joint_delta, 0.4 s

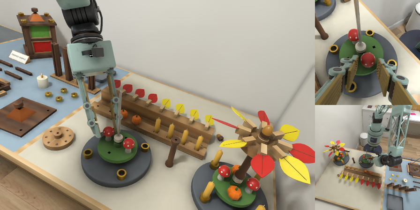R joints -16 42 100 -25 71 162, 677 39 89, -35 -52 -78, -77 63 -8, 43. Torso joints 18. Camera 303 -232 512, 77 26 -58, 42 -90 15

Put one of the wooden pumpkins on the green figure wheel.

R497487488505523491500
